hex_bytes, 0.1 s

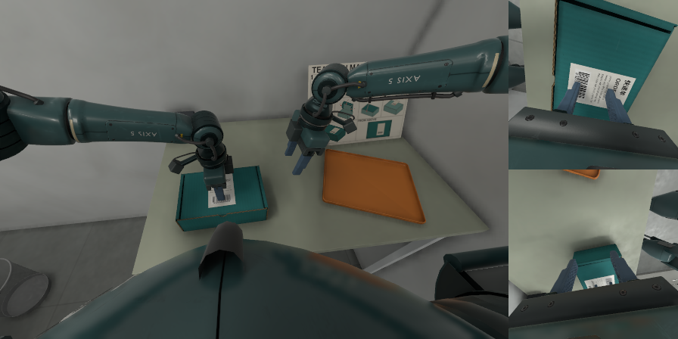R 105 377 349, -20 98 -5, 17 -1 -98, 60. L -98 456 314, 1 100 0, -16 0 99, 47. Base. Head -7 50. Camera 548, 0 76 65, 100 0 0

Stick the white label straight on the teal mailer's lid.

8008008008008008007388038007D480080080091D800800800800800
